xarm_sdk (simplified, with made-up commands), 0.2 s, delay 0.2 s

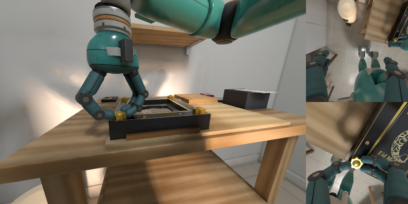R 386 -45 850, 0 0 -100, 40 -92 0, 19, tips 0 -21 130, 12 16 131, -12 14 132. L 359 192 1069, 0 0 -100, 0 -100 0, 126, tips 0 75 145, 12 -74 147, -12 -74 147. Base. Camera 178 -35 926, 91 -36 -22, -37 -93 0
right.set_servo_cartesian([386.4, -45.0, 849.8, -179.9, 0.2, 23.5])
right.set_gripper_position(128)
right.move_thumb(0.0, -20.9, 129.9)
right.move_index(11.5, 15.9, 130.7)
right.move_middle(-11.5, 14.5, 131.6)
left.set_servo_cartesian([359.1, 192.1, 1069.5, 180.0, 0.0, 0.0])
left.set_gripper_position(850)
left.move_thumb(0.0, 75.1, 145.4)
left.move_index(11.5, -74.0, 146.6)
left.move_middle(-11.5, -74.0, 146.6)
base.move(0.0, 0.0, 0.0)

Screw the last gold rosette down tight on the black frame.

right.set_servo_cartesian([386.6, -44.2, 850.1, -179.9, 0.2, 50.0])
right.set_gripper_position(175)
right.move_thumb(0.0, -25.3, 130.0)
right.move_index(11.5, 20.4, 130.9)
right.move_middle(-11.5, 18.5, 131.7)
left.set_servo_cartesian([359.4, 191.9, 1069.7, 180.0, 0.0, 0.0])
base.move(0.1, 0.0, 0.0)
